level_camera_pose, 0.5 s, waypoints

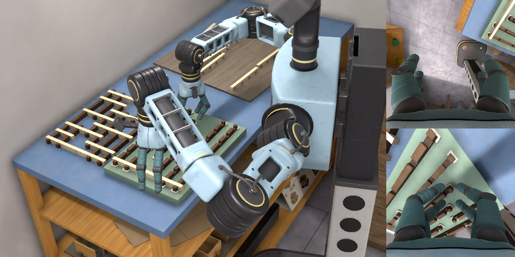R -60 1042 1470, -1 100 -1, 97 2 22, 20, tips 18 -18 131, 19 18 131, -19 18 131, -19 -18 131. L -125 825 961, 0 100 0, 24 0 97, 112, tips 19 65 131, 19 -65 131, -19 -65 131, -19 65 131. Base. Camera 1911, -3 60 80, 100 6 0
R485761617499600499597502522020t500500500i500500500m500500500r500500500 L469706490500600500524500597112t500500500i500500500m500500500r500500500 B500500500

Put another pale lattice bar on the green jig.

R517761665499600500592501461020t500501500
